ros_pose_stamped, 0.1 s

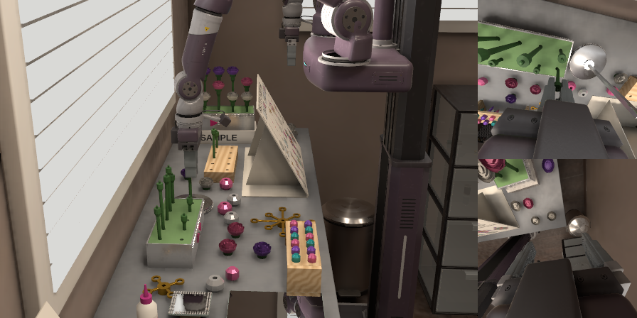R 174 -529 272, 0 0 -100, 0 -100 0, 94. L 440 278 149, -1 0 -100, 0 -100 0, 13. Base. Camera 236 1750 741, 5 -93 -35, -100 -6 0
right_pose: {position: {x: 0.1740, y: -0.5289, z: 0.2721}, orientation: {x: -1.000, y: 0.000, z: 0.001, w: 0.001}}
right_gripper: {position: 0.0940}
left_pose: {position: {x: 0.4403, y: 0.2776, z: 0.1494}, orientation: {x: 1.000, y: 0.000, z: -0.003, w: 0.002}}
left_gripper: {position: 0.0133}
base: {forward: 0.0000, left: 0.0000, turn_left: 0.000}

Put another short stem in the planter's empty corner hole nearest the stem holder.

right_pose: {position: {x: 0.1737, y: -0.5289, z: 0.2722}, orientation: {x: -1.000, y: 0.000, z: 0.001, w: 0.001}}
left_pose: {position: {x: 0.4364, y: 0.2792, z: 0.1435}, orientation: {x: 1.000, y: 0.000, z: -0.002, w: 0.002}}
left_gripper: {position: 0.0000}
